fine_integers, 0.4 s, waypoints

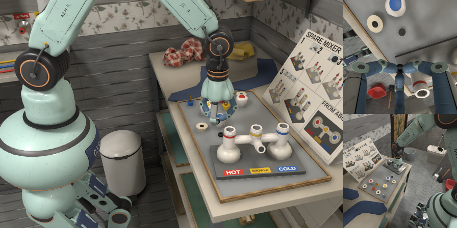R 464 -32 109, 0 0 -100, 68 -73 0, 13, tips 0 -14 132, 13 7 132, -13 7 133. Base. Camera 366 -806 645, -4 84 -54, 100 1 -6
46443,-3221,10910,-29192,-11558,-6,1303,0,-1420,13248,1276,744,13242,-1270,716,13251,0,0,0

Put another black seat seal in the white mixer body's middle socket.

53022,-6858,15492,-29198,-11561,12,0,0,-1221,13136,1074,545,13151,-1079,602,13055,2,-1,0
